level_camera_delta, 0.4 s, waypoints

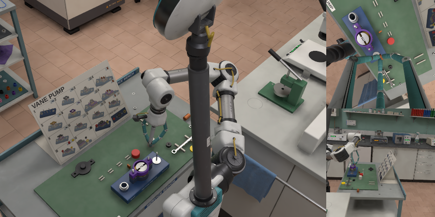R 7 1217 991, -9 100 3, 19 -1 98, 5, tips 0 -9 199, 9 5 200, -7 3 199. Camera 1375, 3 72 70, 100 -5 0

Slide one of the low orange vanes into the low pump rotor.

R478528431500497502495t500503500i493496498m504499499
